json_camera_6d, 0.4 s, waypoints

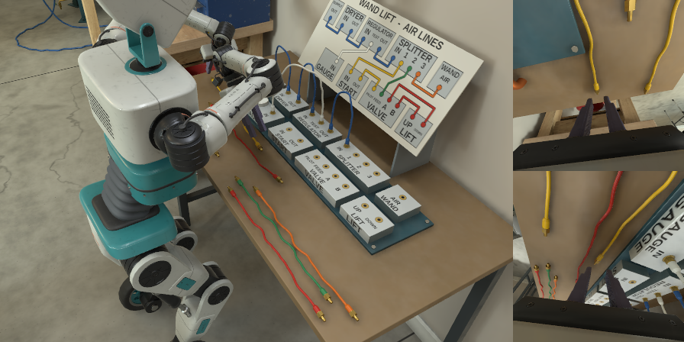R 4 -132 1528, 40 89 24, 71 -46 52, 35. L -171 -400 1829, -24 27 93, -91 28 -31, 27. Base. Camera 1783, 0 -75 -67
{"right": {"position": [0.004, -0.132, 1.528], "rotation": [-0.577, 0.035, 0.816, 0.715, -0.462, 0.525], "gripper": 0.035}, "left": {"position": [-0.171, -0.400, 1.829], "rotation": [0.342, 0.923, -0.175, -0.908, 0.277, -0.314], "gripper": 0.027}, "base": [0.000, 0.000, 0.000]}

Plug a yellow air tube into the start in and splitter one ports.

{"right": {"position": [0.004, -0.098, 1.561], "rotation": [-0.587, 0.042, 0.809, 0.702, -0.471, 0.534], "gripper": 0.035}, "left": {"position": [-0.170, -0.365, 1.859], "rotation": [0.326, 0.928, -0.179, -0.915, 0.262, -0.305], "gripper": 0.020}, "base": [0.000, 0.000, 0.000]}
